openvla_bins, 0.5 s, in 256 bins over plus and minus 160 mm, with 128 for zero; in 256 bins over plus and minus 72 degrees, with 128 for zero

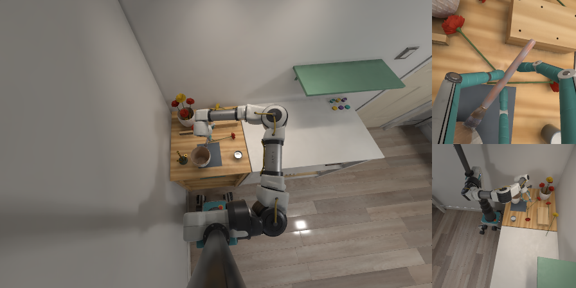R -49 -89 1043, 10 -4 99, 97 24 -9, 30, tips 0 -5 198, 25 15 199, -26 14 200. Base. Camera 1854, 0 -42 -91

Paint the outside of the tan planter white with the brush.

125 112 76 137 131 127 40 128 128 128 128 128 128 128 128 128 128 128 128
